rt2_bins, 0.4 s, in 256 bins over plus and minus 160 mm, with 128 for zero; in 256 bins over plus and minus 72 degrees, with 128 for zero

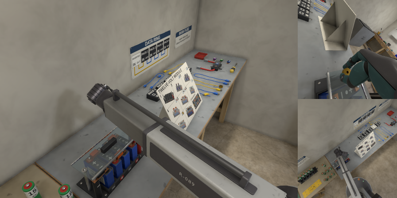R 641 -245 153, 0 -1 -100, -69 -72 1, 20, tips 19 30 122, 24 60 122, 8 71 125, -8 29 65, -17 31 57. Base. Camera 178 282 762, 46 -70 -55, -83 -55 0

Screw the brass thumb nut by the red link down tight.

0 128 129 128 128 128 185 150 125 123 129 128 140 129 127 128 127 128 128 133 127 128 135 128 128 128
